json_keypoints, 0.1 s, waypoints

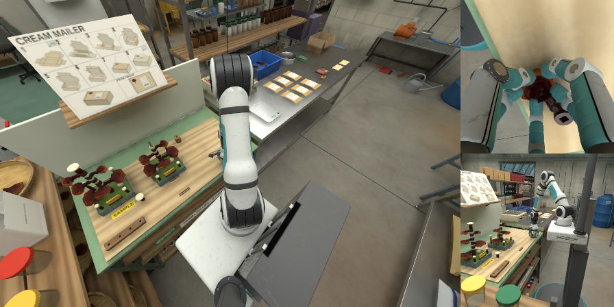R 365 -254 32, 0 0 -100, 26 -96 0, 26, tips 0 -17 144, 22 -9 147, 14 17 146, -15 19 146, -23 -9 147. Base. Camera -10 131 856, 39 -43 -81, -74 -67 0
{"arm": {"points": [364.4, -254.0, 152.2, 358.5, -231.9, 32.1, 370.6, -276.5, 32.2], "thumb": [0.0, -16.9, 143.6], "index": [21.7, -9.3, 147.1], "middle": [14.2, 17.4, 146.4], "ring": [-15.1, 18.6, 146.3], "little": [-22.7, -9.2, 147.0]}, "base": [0.0, 0.0, 0.000]}

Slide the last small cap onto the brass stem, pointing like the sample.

{"arm": {"points": [372.0, -247.8, 181.8, 368.0, -233.2, 61.8, 376.4, -262.3, 61.8], "thumb": [0.0, -15.6, 142.8], "index": [9.4, -3.3, 141.0], "middle": [6.3, 8.3, 141.0], "ring": [-6.3, 9.3, 140.2], "little": [-9.9, -3.3, 140.7]}, "base": [0.0, 0.2, 0.000]}
